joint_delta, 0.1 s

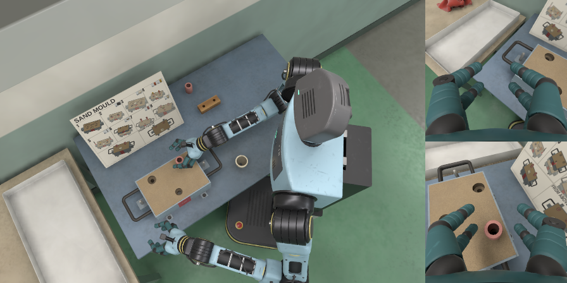R joints -3 13 -38 106 -10 -48 115, 475 -22 1019, 72 29 -63, 38 -93 0, 64, tips 19 -41 131, 19 40 131, -19 39 131, -19 -40 131. L joints -23 26 8 124 29 -49 88, 476 301 1083, 77 -14 -62, -17 -99 0, 42, tips 19 29 131, 19 -29 131, -19 -29 131, -19 29 131. Torso joints 937. Base. Camera 267 363 2324, 5 -34 -94, -99 -15 0

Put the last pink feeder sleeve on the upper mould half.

R461537554569494471528491t500505500i500496500m500497500r500504500 Li500500500m500500500r500500500 B500500500
